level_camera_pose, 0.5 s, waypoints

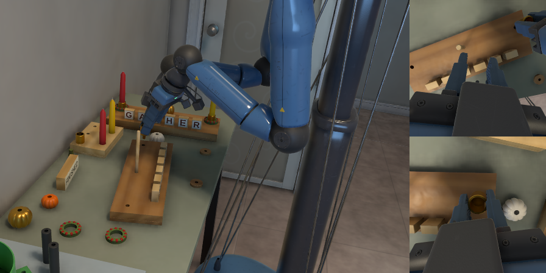R -116 708 1391, -32 94 -6, -18 0 98, 27. L -82 600 1240, -36 90 22, 52 0 86, 33. Base. Camera 803, 5 46 89, 99 -11 0
R471677598468594494482500598027 L479650560464590522552500586033 B500500500

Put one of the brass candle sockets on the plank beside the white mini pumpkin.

R471682598468594494482500598018 L480650560
